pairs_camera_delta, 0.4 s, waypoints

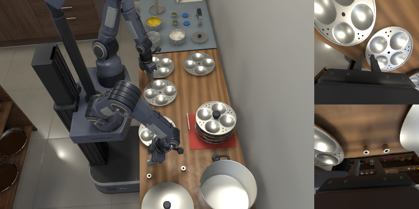R -36 252 1309, -43 52 74, 0 81 -58, 42. L -42 -166 1607, 11 62 78, 58 59 -56, 22. Base. Camera 1276, -7 -58 -81

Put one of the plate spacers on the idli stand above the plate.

R: position x=+4 y=+28 z=+39 rotation rx=+0.0 ry=-0.1 rz=+0.1 | L: position x=+0 y=+1 z=+0 | base forward=+0 left=+0 turn_left=+0.0
